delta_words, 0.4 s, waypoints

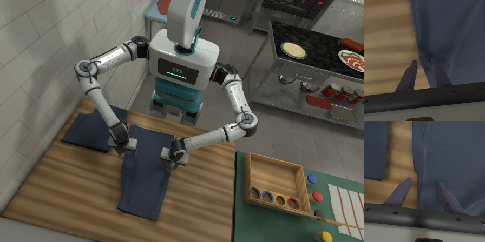R -162 936 367, 4 100 -1, 99 -4 -14, 72. L 74 938 315, -5 100 1, -98 -5 21, 39. Base. Camera 1805, 12 83 55, 99 -15 0

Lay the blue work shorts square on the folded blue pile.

R down 1 tipaway 0 L left 1 down 10 near 1 tipleft 1
